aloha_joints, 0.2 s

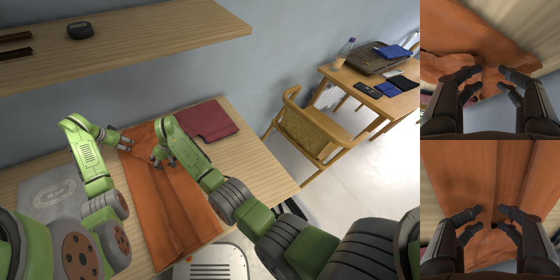R joints -40 22 29 48 156 109 64, 486 208 41, 1 26 -97, -53 82 21, 26, tips 18 -21 147, 18 21 146, -18 21 147, -18 -21 146. L joints 32 16 22 71 162 119 -5, 578 395 59, 36 -23 -90, 46 88 -4, 27, tips 18 22 147, 18 -22 147, -18 -22 147, -18 22 147. Torso joints 691. Base. Head 0 54. Camera 106 3 748, 58 0 -81, 0 -100 0
[0.559, 0.282, 0.380, 1.232, 2.836, 2.080, -0.080, 0.22, 0.018, 0.022, 0.147, 0.018, -0.022, 0.147, -0.018, -0.022, 0.147, -0.018, 0.022, 0.147, -0.703, 0.392, 0.513, 0.846, 2.717, 1.906, 1.121, 0.21, 0.018, -0.021, 0.147, 0.018, 0.021, 0.146, -0.018, 0.021, 0.147, -0.018, -0.021, 0.146, 0.691, 0.000, 0.000, 0.000, -0.001, 0.950]

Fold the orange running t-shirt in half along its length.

[0.562, 0.288, 0.409, 1.238, 2.799, 2.143, -0.098, 0.22, 0.018, 0.022, 0.147, 0.018, -0.022, 0.147, -0.018, -0.022, 0.147, -0.018, 0.022, 0.147, -0.703, 0.384, 0.551, 0.859, 2.686, 1.967, 1.098, 0.21, 0.018, -0.022, 0.147, 0.018, 0.021, 0.146, -0.018, 0.022, 0.147, -0.018, -0.021, 0.146, 0.691, 0.000, 0.000, 0.000, -0.001, 0.949]
